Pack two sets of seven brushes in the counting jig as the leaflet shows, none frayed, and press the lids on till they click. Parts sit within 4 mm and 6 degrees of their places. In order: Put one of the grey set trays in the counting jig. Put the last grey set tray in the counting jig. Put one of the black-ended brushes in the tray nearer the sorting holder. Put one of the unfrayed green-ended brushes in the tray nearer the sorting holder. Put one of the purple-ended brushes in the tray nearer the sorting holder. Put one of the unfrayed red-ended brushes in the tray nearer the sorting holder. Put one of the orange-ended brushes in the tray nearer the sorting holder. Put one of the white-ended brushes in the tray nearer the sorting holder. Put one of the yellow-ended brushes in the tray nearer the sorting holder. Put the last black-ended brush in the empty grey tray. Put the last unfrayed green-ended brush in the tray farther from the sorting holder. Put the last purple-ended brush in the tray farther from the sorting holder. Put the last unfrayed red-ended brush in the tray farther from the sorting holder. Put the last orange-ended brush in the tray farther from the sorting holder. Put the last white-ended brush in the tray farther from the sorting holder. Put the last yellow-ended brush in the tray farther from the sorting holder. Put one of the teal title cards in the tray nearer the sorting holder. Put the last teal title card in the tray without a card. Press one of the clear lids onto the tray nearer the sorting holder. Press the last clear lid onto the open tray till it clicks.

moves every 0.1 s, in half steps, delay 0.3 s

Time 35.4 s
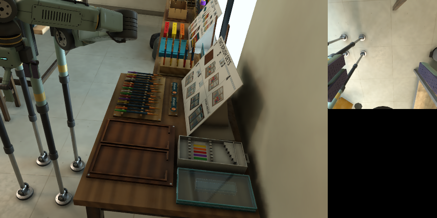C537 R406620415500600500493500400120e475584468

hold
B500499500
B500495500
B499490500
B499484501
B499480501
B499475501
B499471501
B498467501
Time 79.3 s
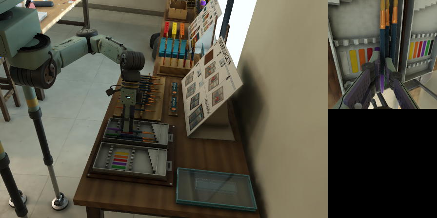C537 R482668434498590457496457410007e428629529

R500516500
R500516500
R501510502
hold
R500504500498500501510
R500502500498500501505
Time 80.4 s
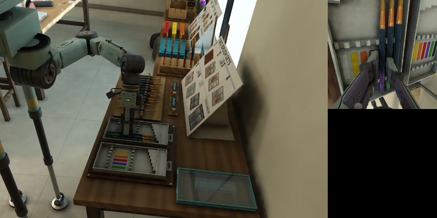C537 R483671434498590456496456410013e427631529

R501466513500500500497
R501456519502500499500
R501460525504500500500
R503476552513500499500e478468509
R505492580519500499500e465464509
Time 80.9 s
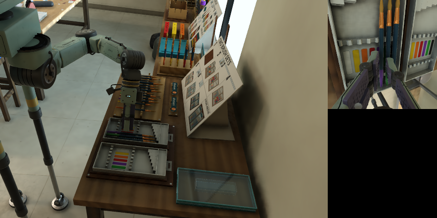C537 R482666436498590456496456410011e426630530

R506500603523500499500e455464511
R505500612526500501500
R505502616528500500500
R507500616530500499500e459470505
R506500614528500500500e461468505
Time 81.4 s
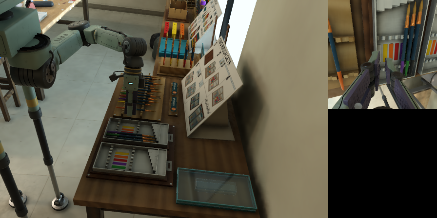C537 R484662454499595470496470405009e420622532

R507502611527500498500e464472501
R505506595525500499500e470478501
R504512576519500499500e478488500
R502516544513500499500
R502520521
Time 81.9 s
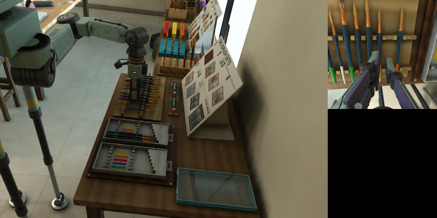C537 R485662483500600492495492400009e409615533

R500516504
R501508502
R500502500
hold
hold
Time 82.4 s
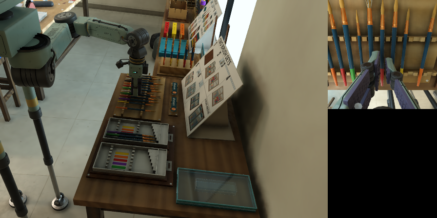C537 R485666491500600500495500400009e405615533

R502512499
R502520499
R502522499
R501514502
R500508500
hold
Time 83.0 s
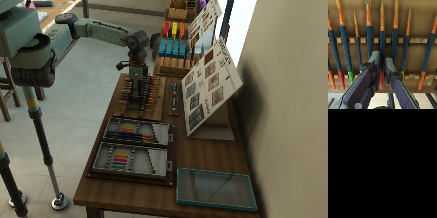C537 R486669491500600500495500400009e406616533

R500502500
R500500500500498500491
hold
R500500500
hold
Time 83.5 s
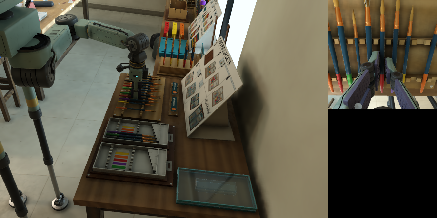C537 R486670491500600500495500400009e406617533

hold
hold
R500498500
R500482500
R499464496
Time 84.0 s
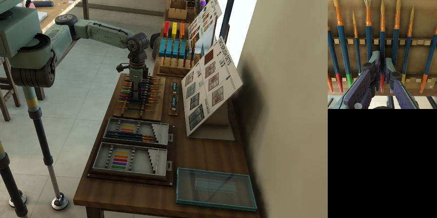C537 R486670491500600500496500400007e406617533

R499460481496500500500
R497468460490502502500e513486499
R497482432484502502500e519498499
R496494409478500500500e526516501
R495502394475500501500e532528500
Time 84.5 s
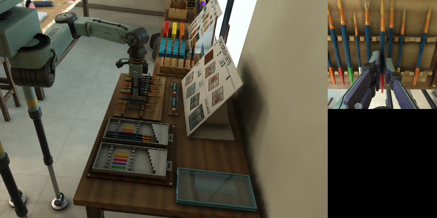C537 R485664489500600498496498400007e406615533

R493500389470500501500e535528497
R492504392471500503500
R495500390470500501500
R494502393472500500500
R495502399475500501500e536534494
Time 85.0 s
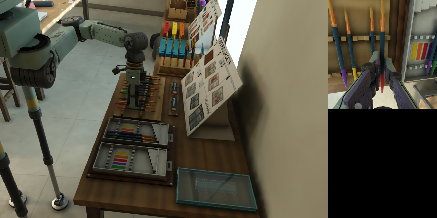C537 R484663464499598478496478403007e413618533

R495510422481500501500e531528492
R497518448485500500500e515528494
R498524473
R501520491
R501514497
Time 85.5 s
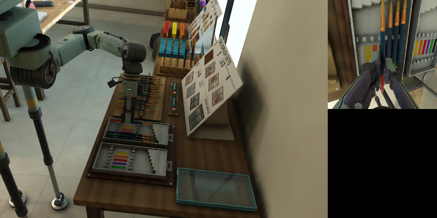C537 R483664440498591459496459409007e424626531

R500506500500500500500
hold
hold
hold
R500510500
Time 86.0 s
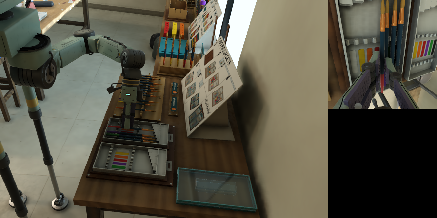C537 R483668438498590456496456410007e424630530

R500516500
R500516500
R501510502
R501506502
R500504500500500500510
R500502500500500500507
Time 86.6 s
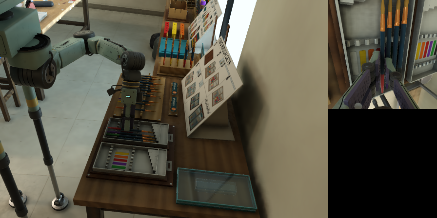C537 R483670438498590456496456410007e424632530

hold
hold
hold
hold
R500484506
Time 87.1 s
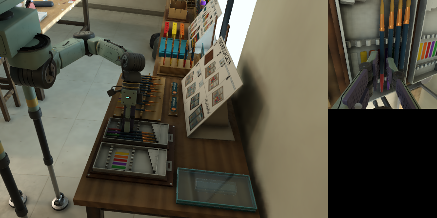C537 R483671438498590456496456410014e423632530

R501466513500500500497
R501456514502500499500
R502458516506500500500
R502474533515500500500
R502490555523500499500e493452503
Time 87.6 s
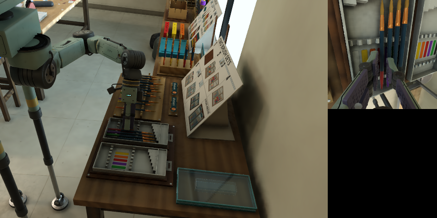C537 R483668439498590456496456410014e423631530

R503500574530500499500e483446505
R505502584536500499500
R504500582536500499500
R505502578534500499500
R504506565530500499500
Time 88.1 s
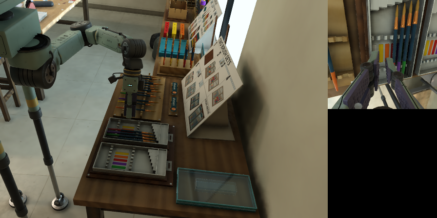C537 R483662450499596471496471404011e421620531

R502512549523500499500e495472498
R500518528e494488500
R500518511506500500500e498500501
R501514502e499504503
R500508500e502500499
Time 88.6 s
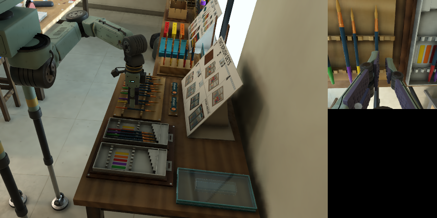C537 R484663469500600498496498400011e419611531

hold
hold
hold
R502510499
R502520499
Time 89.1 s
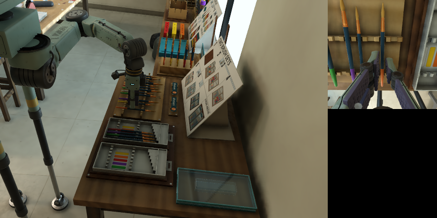C537 R484666470500600500496500400011e418611531

R500522500
R501516502
hold
R500504500
hold
R500502500500500500489
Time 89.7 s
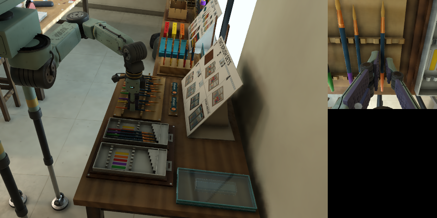C537 R485670470500600500496500400011e419613531

hold
hold
hold
hold
hold
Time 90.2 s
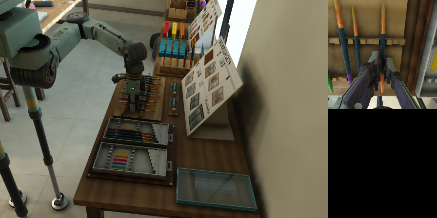C537 R485671470500600500496500400007e419613532

hold
hold
R500490500
R500472500
R500460494496500500500
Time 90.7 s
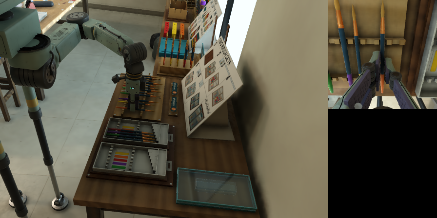C537 R485671470500600500496500400006e419613532

R499462481491500499500
R499476464484500502500
R497488443475500501500e507522502
R496498431467500502500e505534502
R493500423464500501500e505550502
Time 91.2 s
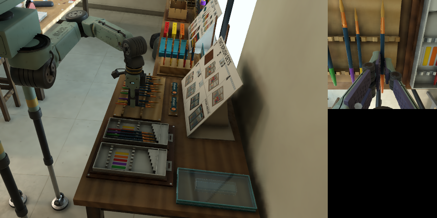C537 R485664469500600498496498400006e418611531

R495502427464500501500e506558500
R496502431466500501500e507556497
R497506443473500502500e506546498
R498516456479500502500
R498522473487500501500
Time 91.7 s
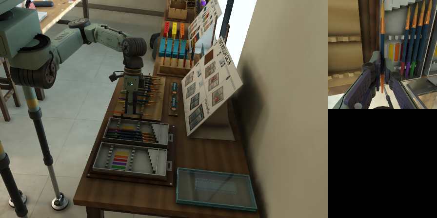C537 R483663451499596471496471404006e421621531

R497524488
R499516498
R500510500
hold
hold
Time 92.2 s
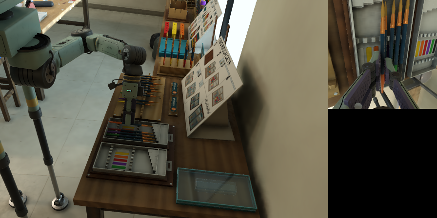C537 R483667442498590456496456410006e421630531

hold
R501508502
R501516502
R500516500
R500510500
R500506500
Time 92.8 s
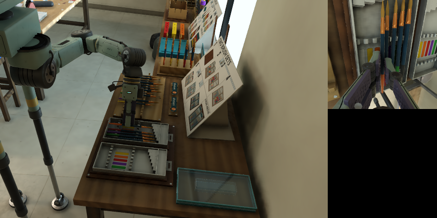C537 R483668442498590457496457410006e421631531

R500504500499500498510
R500502500499500498506
hold
hold
hold
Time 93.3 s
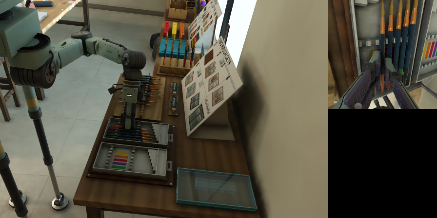C537 R483671442498590456496456410006e421633531

hold
hold
hold
hold
hold
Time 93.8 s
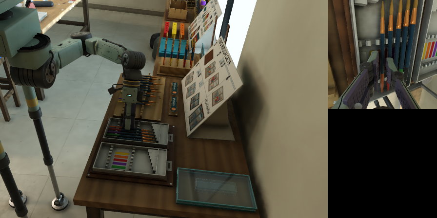C537 R483671442499590456496456410012e420633531

R500480506
R499462513501500502497
R499454520503500501500
R501460530504502500500e491468506
R503476557513502499500e479464506
R506492586519500499500e466466507
R507500605523500499500
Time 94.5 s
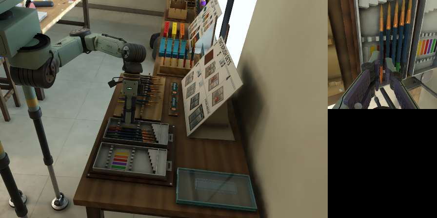C537 R483664445498590457496457410008e420630531

R506502614526500501500
R506500618528500500500e461472505
R505500623528500500500e458466503
R506502618527500498500e466468501
R506502614527500498500e472474500
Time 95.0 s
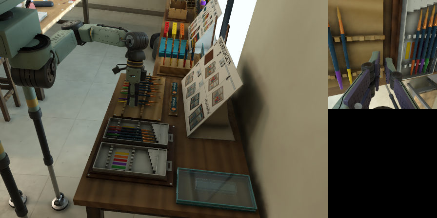C537 R484662469499597474495474403008e412622533

R506504603525500499500e476478499
R503512578520500501500
R502518549513500499500
R502520523
R501518504
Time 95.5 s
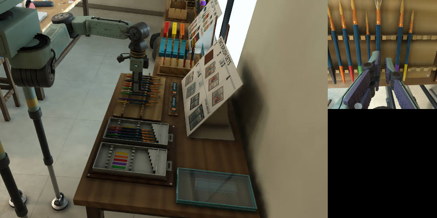C537 R486663498500600496495496400008e403616533

R500510500
hold
R500500500
hold
hold
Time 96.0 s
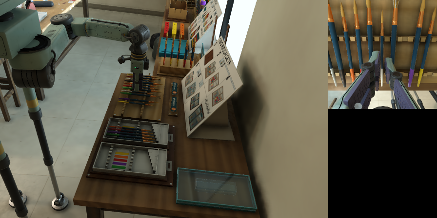C537 R486666502500600499495499400008e401617533

R503512501
R503520501
R503522501
R502514499
R500508500
R500504500
hold
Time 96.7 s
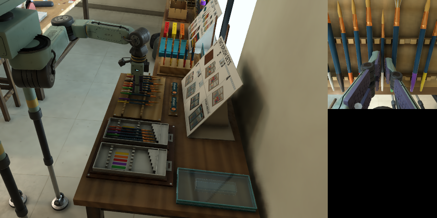C537 R486670502500600499495499400008e402619533

hold
R500500500500500500492
hold
hold
hold
hold
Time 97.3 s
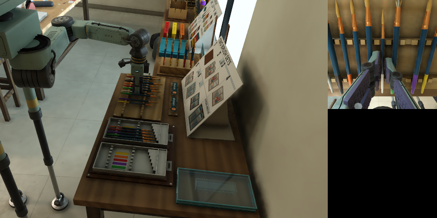C537 R486671502500600500495500400008e402619533

hold
hold
hold
R500496500
R500480500
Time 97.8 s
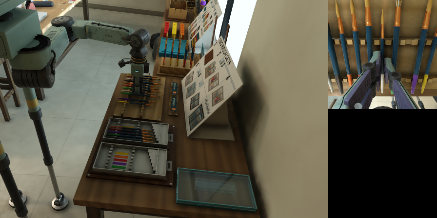C537 R486671502500600500495500400005e401619533

R500462496503500501500
R498460479509500501500e513462499
R497468458515500500500
R496484431523500499500
R496496407530500499500
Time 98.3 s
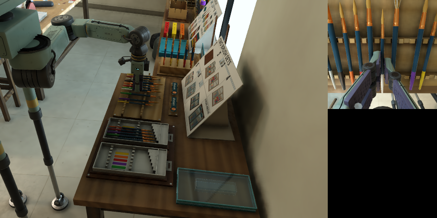C537 R486667502500600500495500400004e402617533

R494502393536500499500e604416474
R493502389536500499500e625392453
R494502391536500499500e644408435
R494502391534500499500e658436416
R494502393534500499500e663454395
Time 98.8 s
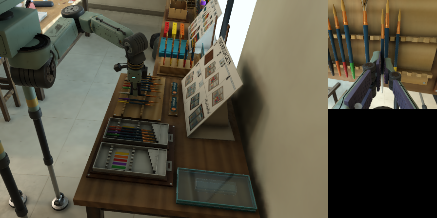C537 R485663483501597523496523403005e418603530

R495500394533500498500e656466377
R495506410530500499500
R498512434522500500500
R498518462511500500500
R500520483
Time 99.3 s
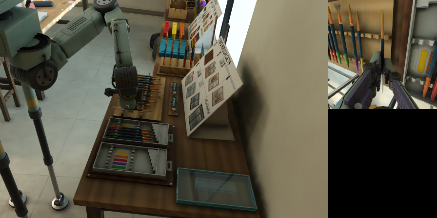C537 R483663455503585553496553415004e458586506

R499516496
R500510500
hold
hold
hold
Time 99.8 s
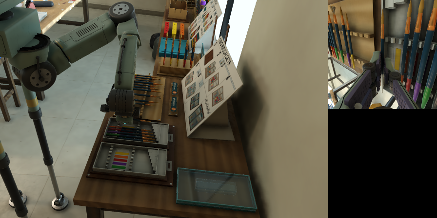C537 R483667446503579562496562421004e472588492

R500508500
R500516500
R500516500
R500510500
R500506500
R500504500500500500510
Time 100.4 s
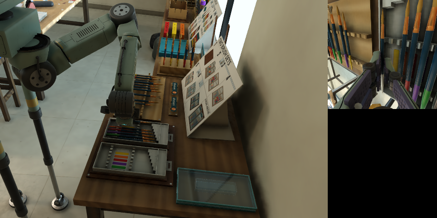C537 R483669446503579561496561421004e472589492

R500502500500500500504
hold
R500500500
hold
hold
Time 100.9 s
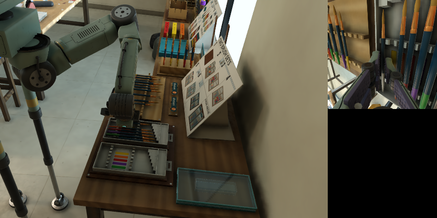C537 R483671446503579561496561421011e473590492

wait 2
R499484492
R499468486
R500456494
R503458512497500499500e471470518
R502472544492500501500
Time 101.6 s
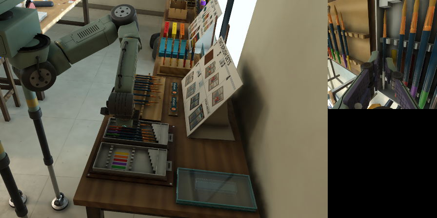C537 R483669445503579561496561421010e473589492

R503488574486500501500
R503500595481500501500
R505502606479500502500e372514606
R504502608479500502500
R505500610478500500500
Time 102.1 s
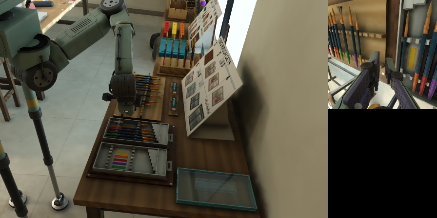C537 R484662455503583555496555417010e462585501

R505500610478500500500
R506500607480500499500e376532545
R506502609481500501500e388530531
R506502609481500501500e400536524
R505500610478500500500e413538515
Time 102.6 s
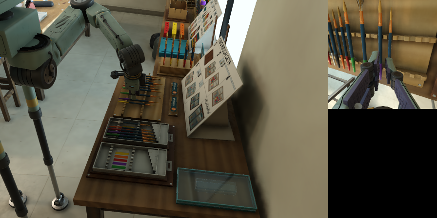C537 R485662483502593538496538407010e427592525

R504500608478500500500e428532509
R506500607480500499500
R506500607481500501500
R506500609481500501500
R505502601481500501500e491524504
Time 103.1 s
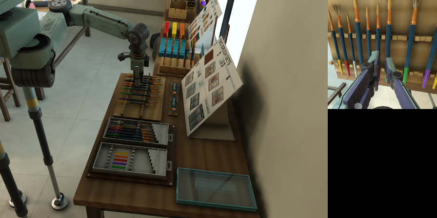C537 R486662511501598519495519402010e402601531

R504508587483500500500e499518503
R503512563489500500500
R502518538496500500500
R501518514
R501514502
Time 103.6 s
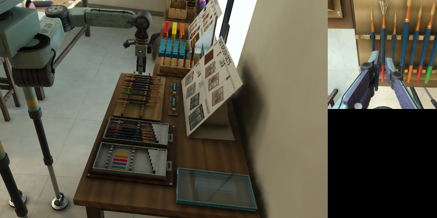C537 R487663536500600501495501400010e397608532

R502508499
R500502500500500500500
R500500500
hold
hold
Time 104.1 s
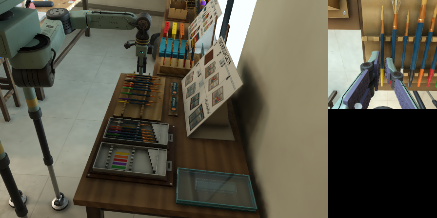C537 R488666540500600500495500400010e398611532

R502512499
R504520500
R503522501
R501514502
R500508500
R500504500
